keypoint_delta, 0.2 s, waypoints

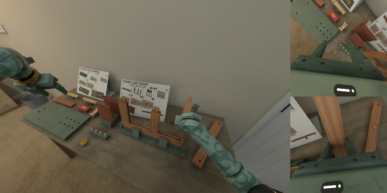R 234 463 375, 26 74 62, 92 0 -39, 42. L -440 265 395, -10 86 49, 98 0 20, 72. Base. Head 0 36. Camera 643, 0 59 81, 100 0 0

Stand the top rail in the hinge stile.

R491506480514487509493487519 L500500500 B500500500
